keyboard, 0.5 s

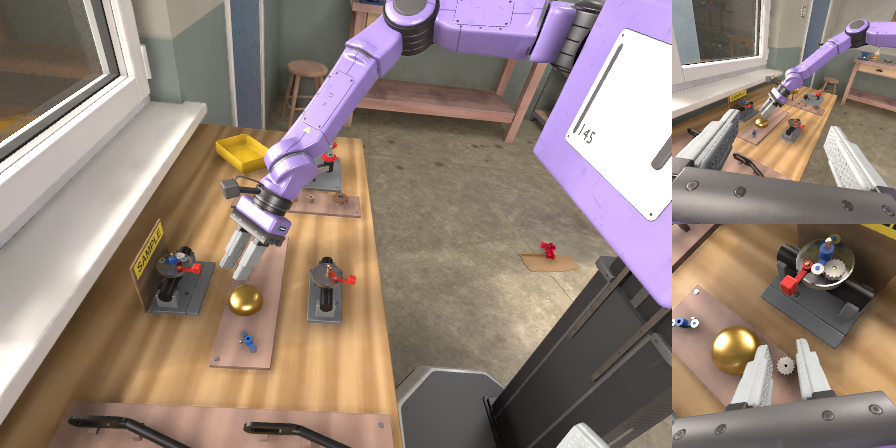R -128 498 469, -41 79 -46, -74 1 67, 29. L 140 243 71, -43 11 90, 90 5 43, 94. Camera 1272, 7 63 78, 99 -11 0

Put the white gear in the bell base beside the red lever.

R> f1 x15
